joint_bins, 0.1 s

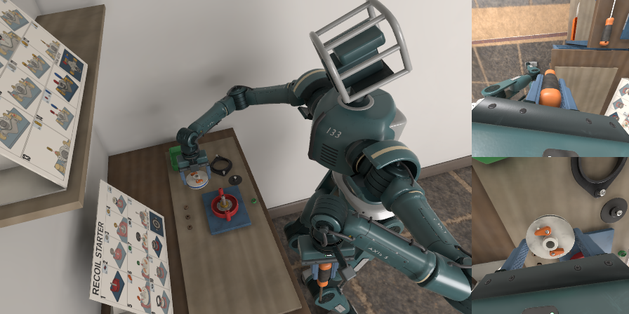R joints 73 39 -76 82 -104 91 -49, 534 -224 81, 1 0 -100, -100 -1 -1, 87. L joints 111 89 -83 124 106 -115 116, 296 390 283, -1 4 -100, 98 -20 -2, 29. Torso joints 402. Base. Camera 523 754 1030, -12 -74 -67, -97 24 -10

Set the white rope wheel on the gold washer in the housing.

130 124 129 138 129 133 141 186 128 128 128 128 128 128 128 1 128 128 128 128
